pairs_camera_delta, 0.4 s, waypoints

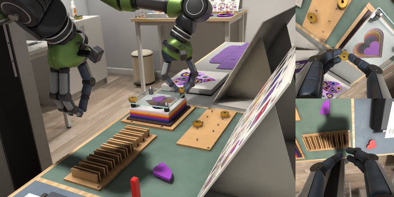R -141 17 668, 9 93 36, -49 35 -80, 7, tips 0 -13 145, 12 11 146, -12 11 146. L 102 -36 1004, 14 93 35, -99 15 -1, 15, tips 0 17 144, 12 -15 146, -12 -15 146. Base. Camera 414, -8 -93 -36

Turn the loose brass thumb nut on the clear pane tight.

R: position x=-1 y=+0 z=+0 grip=+1 thumb thumb_x=+0 thumb_y=+0 thumb_z=+0 index index_x=+0 index_y=-1 index_z=+0 middle middle_x=+0 middle_y=-1 middle_z=+0 | L: position x=+0 y=-3 z=+3 rotation rx=+6.7 ry=+57.0 rz=+21.8 grip=-15 thumb thumb_x=+0 thumb_y=-13 thumb_z=-5 index index_x=+0 index_y=+11 index_z=-5 middle middle_x=+0 middle_y=+9 middle_z=-3 | base forward=+0 left=+0 turn_left=+0.0
